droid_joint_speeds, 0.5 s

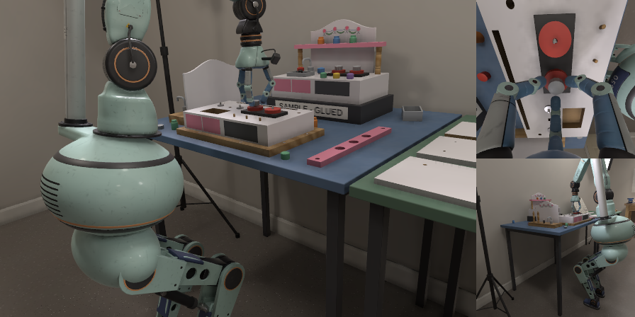R joints 21 -3 133 5 40 -173, 278 -113 873, -1 -1 -100, -85 53 0, 36, tips 0 -26 147, 23 13 146, -22 13 146. Torso joints 156. Base. Camera -485 -850 1060, 64 69 -32, 72 -70 -7

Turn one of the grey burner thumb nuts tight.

[0.04, 0.00, 0.01, 0.06, -0.01, 0.17, 0.81, 0.000, 0.010, 0.000, -0.008, -0.004, -0.001, 0.008, -0.004, 0.000, 0.000, 0.000, 0.000, 0.000]
